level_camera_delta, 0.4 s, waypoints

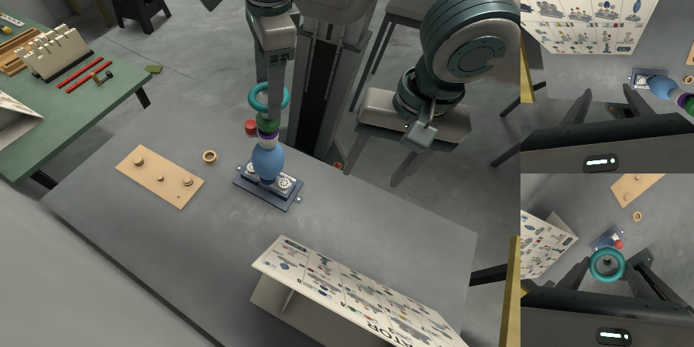R 8 347 391, 0 100 0, -23 0 97, 83. L 198 401 240, 0 100 0, -95 0 32, 75. Base. Camera 713, -2 86 52, 100 2 0

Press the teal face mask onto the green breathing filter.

R500511500500500500490 L500500500 B500500500
